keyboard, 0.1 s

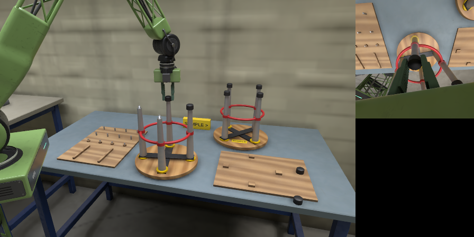R -49 335 1057, 0 100 0, 100 0 -7, 28. Base. Camera 584, -1 37 93, 100 2 0

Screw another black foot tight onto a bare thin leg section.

> e9 x8
